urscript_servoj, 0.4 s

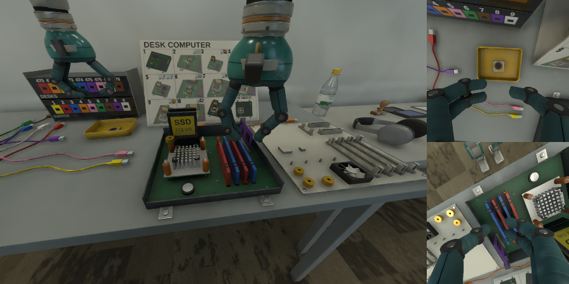R joints 94 54 -81 112 88 -80 12, 421 -111 104, 2 0 -100, 41 91 1, 24, tips 0 -21 146, 12 20 147, -12 20 147. L joints 91 46 -70 52 -94 84 -62, 648 264 125, 9 1 -100, 6 -100 -1, 33, tips 0 26 130, 12 -24 131, -12 -25 131. Torso joints 467. Base. Head -8 33. Camera 196 -12 235, 83 -12 -54, -14 -99 0
servoj([1.6418, 0.9412, -1.4144, 1.9558, 1.5402, -1.3898, 0.2150]) # right
rq_move(206) # right
set_thumb([0.000, -0.021, 0.146]) # right
set_index([0.012, 0.020, 0.147]) # right
set_middle([-0.012, 0.020, 0.147]) # right
servoj([1.5913, 0.8030, -1.2241, 0.9012, -1.6397, 1.4703, -1.0772]) # left
rq_move(187) # left
set_thumb([0.000, 0.026, 0.130]) # left
set_index([0.012, -0.024, 0.131]) # left
set_middle([-0.012, -0.025, 0.131]) # left
set_torso([0.467])
set_base([0.000, 0.000, 0.0000])
set_head([-0.1411, 0.5748])

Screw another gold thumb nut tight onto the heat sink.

servoj([1.5733, 1.2717, -1.4351, 2.1807, 1.5350, -1.3239, -0.1490]) # right
rq_move(207) # right
servoj([1.5926, 0.8036, -1.2240, 0.9024, -1.6401, 1.4711, -1.0762]) # left
rq_move(188) # left
set_middle([-0.012, -0.024, 0.131]) # left
